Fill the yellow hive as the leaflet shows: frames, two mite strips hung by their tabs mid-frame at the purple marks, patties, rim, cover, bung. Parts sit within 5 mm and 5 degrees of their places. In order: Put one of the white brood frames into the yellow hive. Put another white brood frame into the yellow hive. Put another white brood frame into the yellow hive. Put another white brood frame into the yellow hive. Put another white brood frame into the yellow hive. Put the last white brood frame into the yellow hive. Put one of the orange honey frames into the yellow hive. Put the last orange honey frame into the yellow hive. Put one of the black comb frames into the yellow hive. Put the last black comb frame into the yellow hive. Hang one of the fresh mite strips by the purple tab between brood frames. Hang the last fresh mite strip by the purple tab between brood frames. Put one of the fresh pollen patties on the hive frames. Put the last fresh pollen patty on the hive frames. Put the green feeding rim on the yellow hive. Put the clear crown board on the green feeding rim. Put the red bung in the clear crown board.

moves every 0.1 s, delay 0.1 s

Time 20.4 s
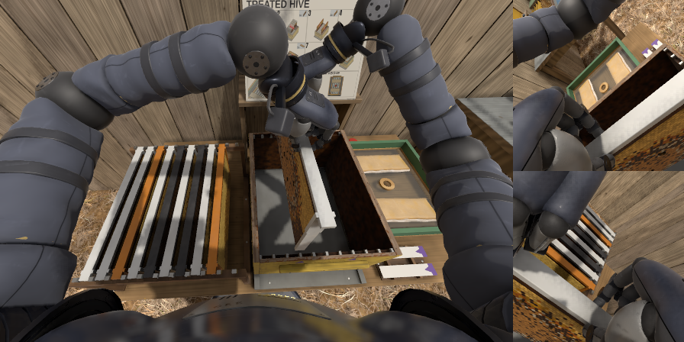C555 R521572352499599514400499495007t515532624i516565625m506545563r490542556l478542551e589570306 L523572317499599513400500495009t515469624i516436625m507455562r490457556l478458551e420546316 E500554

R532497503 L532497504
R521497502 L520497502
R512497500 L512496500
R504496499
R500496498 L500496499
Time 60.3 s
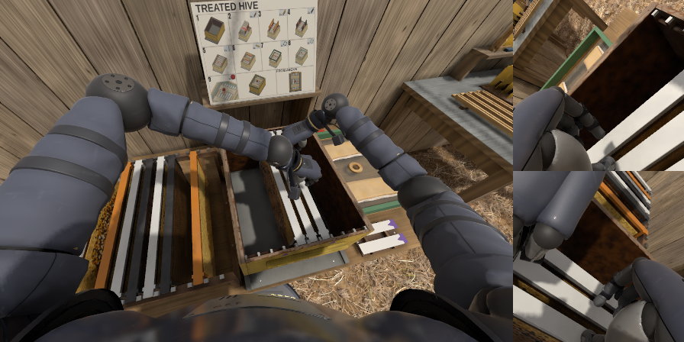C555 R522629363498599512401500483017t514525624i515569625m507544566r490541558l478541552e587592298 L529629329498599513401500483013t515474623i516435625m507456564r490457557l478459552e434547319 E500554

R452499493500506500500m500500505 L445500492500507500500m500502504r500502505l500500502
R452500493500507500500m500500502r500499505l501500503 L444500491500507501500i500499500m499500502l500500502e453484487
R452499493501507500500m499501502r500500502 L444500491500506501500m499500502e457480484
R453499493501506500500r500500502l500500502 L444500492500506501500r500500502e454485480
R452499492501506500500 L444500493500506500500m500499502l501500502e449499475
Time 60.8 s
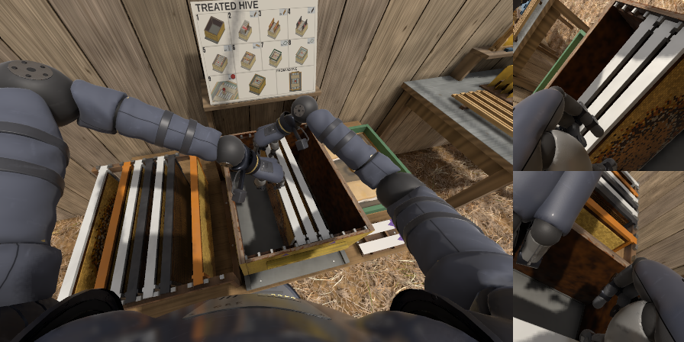C555 R498628359500599512400500495015t515525625i515568626m506543573r490540565l479539558e576594302 L501628325499599514400500494015t515475624i515432625m506458571r490460564l478461558e409540313 E500554

R451500492501507500500m500500501l500500501 L444501493499507500500e442514468
R451499493501507501500 L443501492499507501500m500499502r500500501e444516463
R452500493501506500500 L443501492500507501500
R454499492501506500500 L445501492500507501500
R457499492501506500500 L449501493500506501500
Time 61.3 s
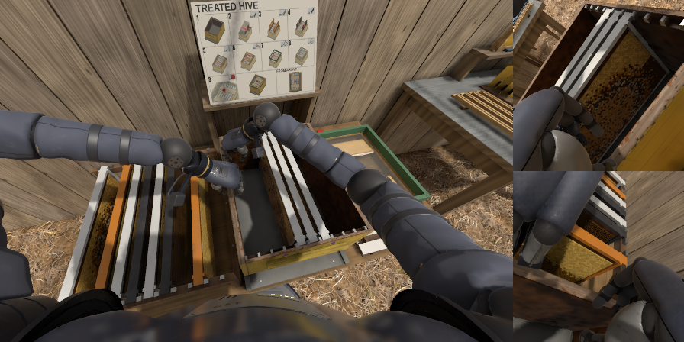C555 R472628355501599513400501507015t515525625i515568626m506543574r490540566l478539560e559595305 L471629321501599514400500506016t515475624i515431625m506457574r490460566l479461560e380544295 E500554

R461499493500505501500 L455500494500505500500
R472500495500504501500 L467500496499504500500
R483500497 L480500498499503501500
R493500499501501500500 L491501500
hold
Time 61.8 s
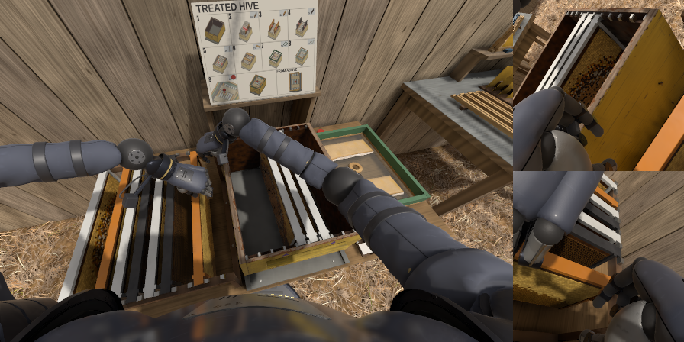C555 R455628352502599513401500515015t515525625i515568626m506543574r490540566l478539560e546595306 L450629318503599514401500515016t515475624i515431625m506457574r490460566l479461560e366549277 E500554

L500500500
hold
hold
hold
R501500501
R502501502
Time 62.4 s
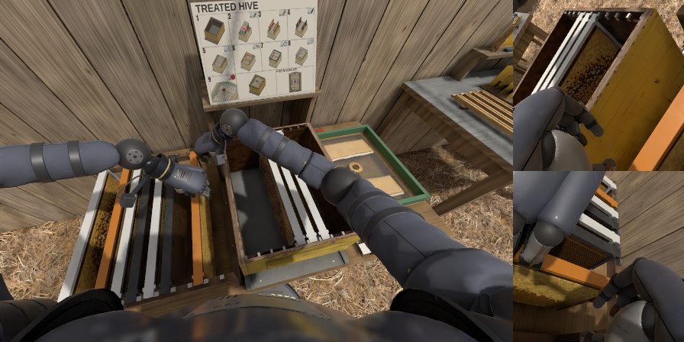C555 R454628352502599514401500515015t515525625i515568626m506543574r490540566l478539560e545595306 L449629318502599514401500515016t515475624i515431625m506457574r490460566l479461560e366549277 E500554

hold
hold
hold
B500500503
B500500514
B500500531
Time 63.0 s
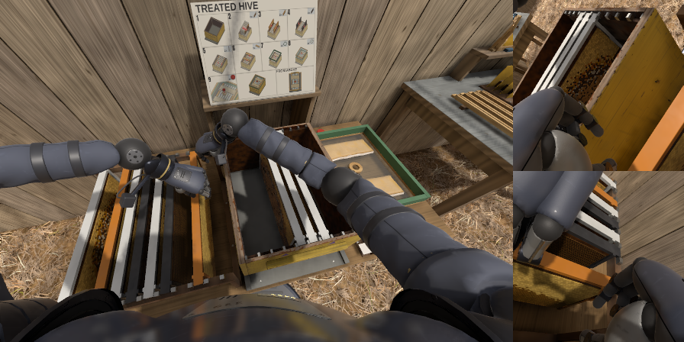C555 R454629353502599514401500515015t515525625i515568626m506543574r490540566l478539560e545595306 L449629318502599514401500515016t515475624i515431625m506457574r490460566l479461560e366549277 E500554

R498499499 B500500548
L498500499 B500500560
R497500499 L498500499 B500500567
R499500499 B500500569
B500500566
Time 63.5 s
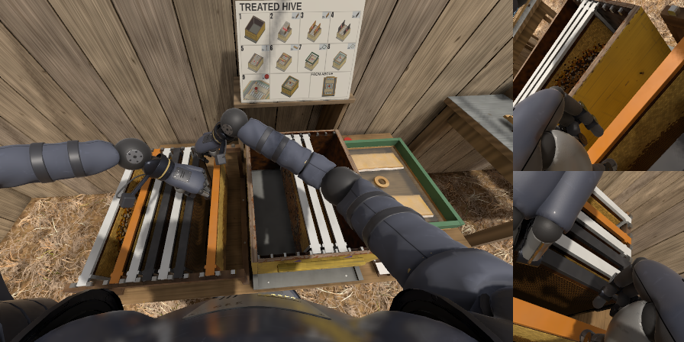C555 R454629352502599514401500515015t515525625i515568626m506543574r490540566l478539560e545595306 L449629318502599514401500515016t515475624i515431625m506457574r490460566l479461560e366549276 E500554

B500500559
B500500547
B500500532
R502500501 B500500515
R503500501 L502499501
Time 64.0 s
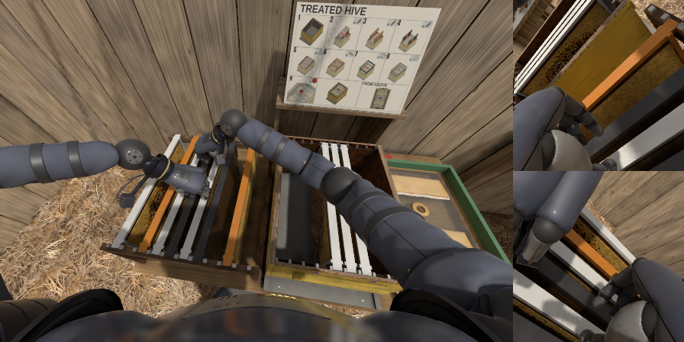C555 R454628352503599514401500515015t515525625i515568626m506543574r490540566l478539560e545595306 L449629318502599514401500515016t515475624i515431625m506457574r490460566l479461560e366549276 E500554

hold
hold
hold
hold
R500504500 L500504500
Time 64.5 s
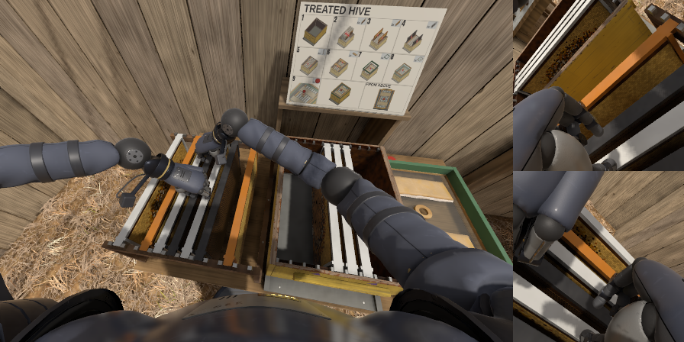C555 R454628352502599514401500515015t515525625i515568626m506543574r490540566l478539560e545595306 L449629318502599514401500515016t515475624i515431625m506457574r490460566l479461560e366549277 E500554

R501508500 L500508500
R501515499 L500515500
R501518499 L500518500
R500516499 L500516500
R500511500 L499511500
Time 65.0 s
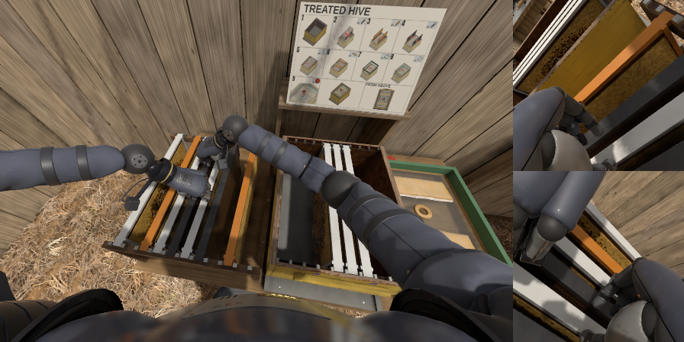C555 R455634352502599514401500515015t515525625i515568626m506543574r490540566l478539560e545597305 L449634318502599514401500515016t515475624i515431625m506457574r490460566l479461560e367551278 E500554

R500505500 L500506500
hold
hold
hold
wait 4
R500506500 L500505499
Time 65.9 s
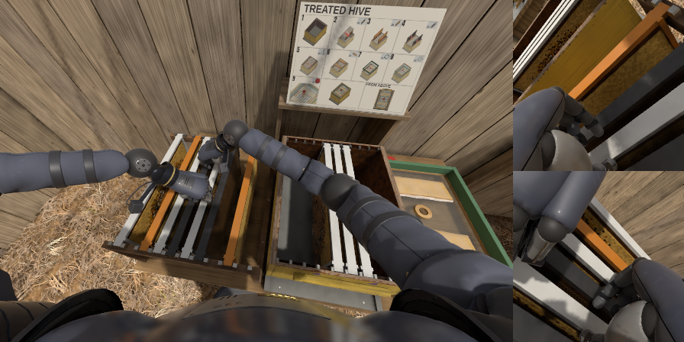C555 R455637352502599514401500515015t515525625i515568626m506543574r490540566l478539560e545598304 L449637318502599514401500515016t515475624i515431625m506457574r490460566l479461560e367553279 E500554

R500512501 L500510499
R500514500 L500512499
R500512500 L500511500
R500508500 Lt500501501
Rt500498500i500502500 Lt500502501
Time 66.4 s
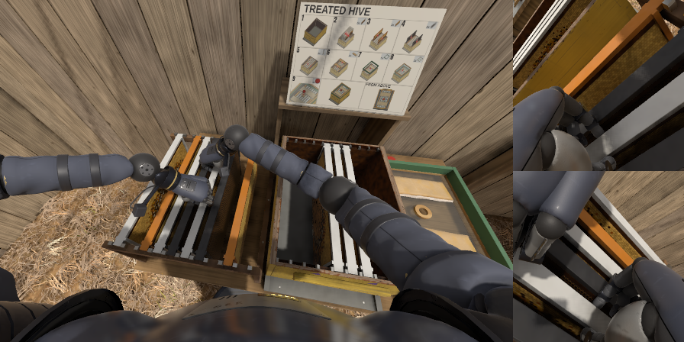C555 R454642353502599514401500515012t515527624i515566625m506543574r490540566l478539560e544600303 L449642318502599514401500515012t515473624i515434625m506457574r490460566l479461560e368555280 E500554

Rt500497500i499503500 L500502500t501495499i501504499m500500499r500500498l500500499
Rt500499500i500497500 Lt502487497i502512497m500500497r500500497l500500497
Lt503474491i504524491
Ri500501500 Lt505462481i506536481m500500497r500500497l501500497
Rt501516496i502486495m500500498r500500498l501500499 Lt505461480i506536480m500500497r500500497
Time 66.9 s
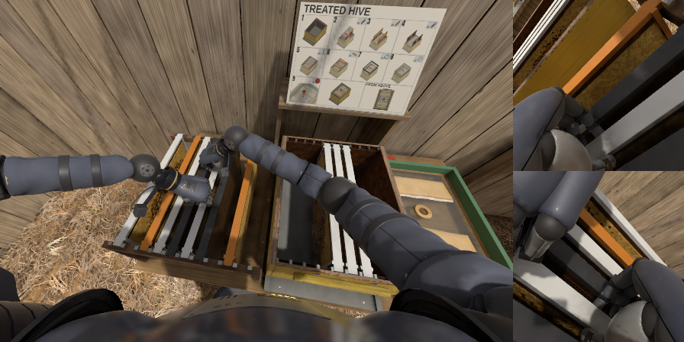C555 R454642353502599514401500515012t515527624i515564625m506543574r490540566l478539560e544600303 L449642318502599514401500515009t515470624i517436624m506457571r490460563l479461557e368555280 E500554

Rt504532488i505471487m500500497r500500497l501500497 Lt505460480i506538480m500500497l501499498
R501501500t506542479i508461478m500500497 Li507538479m500500497r500500497l500499498
Rm500500497r500500497l501500497 Lm500500497l500500498
Rt505541479i508461478m500500497r500500497 Lm500500497r500499497l500500498
Rm500500497r500500497l501501498
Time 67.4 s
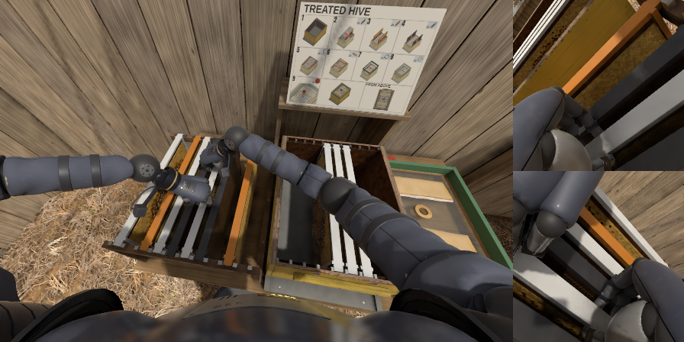C555 R454643353502599514401500515008t515530623i515563624m506544570r490540562l479539556e544600303 L449642318502599514401500515008t515469623i515436624m506457566r490460559l479460553e368555280 E500554

Rm500500497r500500497l500500498 Lm500499498r500499498l500499498
hold
R500500500m500500497r500501497l500500498
R500496500 L500496500m500499499r500499499l500499499
R500490500m500500497r500501498l500501498 L501490500e499494499
R500481500 L501482500e497488497
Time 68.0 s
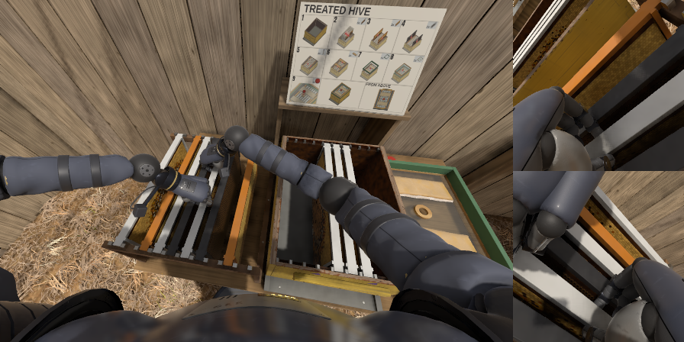C555 R454642352502599513401500515008t515531623i515564625m506544565r490541558l479540553e544600302 L449642318502599514401500515008t515469623i515436624m506455564r490459557l478459551e368555280 E500554

R500470500 L501471500
R500457499m500501499r500501499l500501499 L501461499
R500450498 L501451498
R499445499 L501444499
R500443499r499502499l500501500 L501442499e494481487
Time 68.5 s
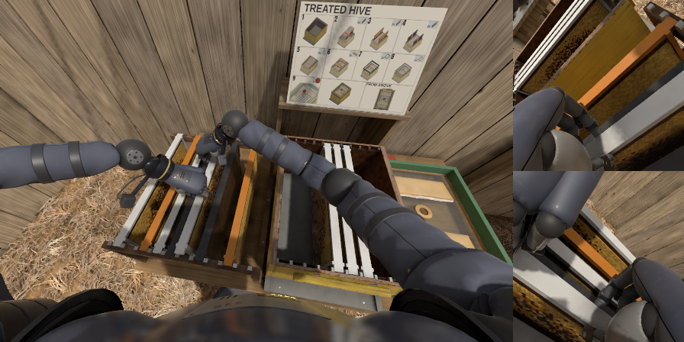C555 R455627352502599514401500515008t515530624i515563625m506545563r490542556l478541551e545594306 L449627318502599514401500515009t515469624i515436624m506455563r490458556l478458551e365548275 E500554

R500441499 L501442499e497480490
R500441498e500466516 L501443498
R500442498e501459517 L501442498
R501442499e500459514 L501442499
R502445499e501460511 L502445499
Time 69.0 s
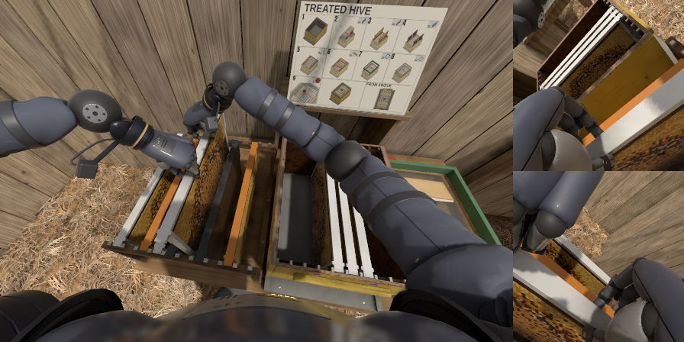C555 R454597352502599514401500515008t515530624i516563625m506545563r489543556l478542551e544578314 L449597317502599514401500515009t515469624i515436624m506455563r490458556l478458551e363539269 E500554

R504449499e502464508 L505450499
R512459498e508474505 L513460498
R522471497e515486503 L522472497
R536484496e528497501 L536484496
R546492496 L547492496
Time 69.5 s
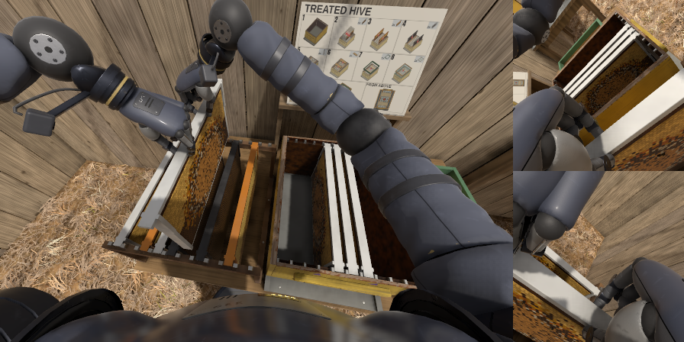C555 R459575352502599514401500515008t515530624i516563625m506545563r489543556l478542551e548563318 L454575317502599514401500515009t515469624i515436624m506455563r490458556l478458551e367531272 E500554

R553496495 L554497495
R556497494 L556497495e534479534
R556497494 L555497494e539478533
R555497493 L554497494e542478530
R554496493 L555497494e547479528
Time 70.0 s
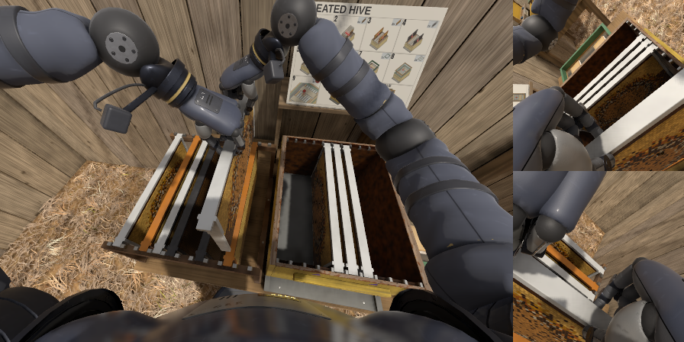C555 R486574350502599514401500515008t515530624i516563625m506545563r489543556l478542551e570567314 L481574315501599513401499515009t515469624i515436624m506455563r490458556l478458551e383520289 E500554

R555497494 L555497494e549480524
R556497494 L556497495e551482521
R555497494 L555497495e553484517
R554496494 L555497494e554487514
R554496494 L554496494e554489510
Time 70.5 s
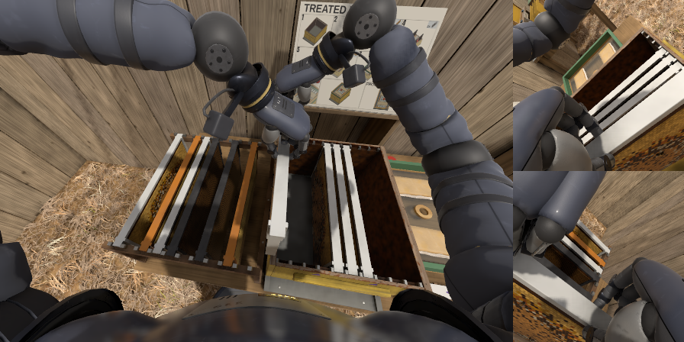C555 R516574348502599514401500515008t515531624i515563625m506545563r489543556l478542551e592571304 L511574313501599513401499515009t515469624i515436624m506455563r490458556l478458551e410510302 E500554

R553496494 L553496495e553492507
R552497494 L551497495e551496505
R545497495 L544497495e544499502
R535497496 L535496496e535501500
R522496497 L523496497e523501499
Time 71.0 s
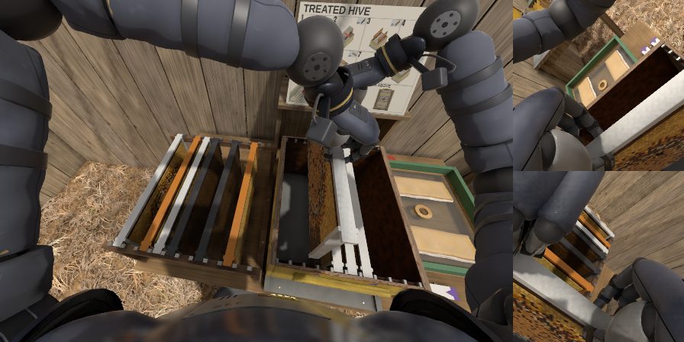C555 R543574346502599514401500515008t515530624i516563625m506545563r489543556l478542551e609571290 L538574311501599513401499515009t515469624i515436624m506455563r490458556l478458551e437507306 E500554

R512496497 L512496498e514500499
R504496498 L503497499e506499499
R500496498 L500496499
hold
hold
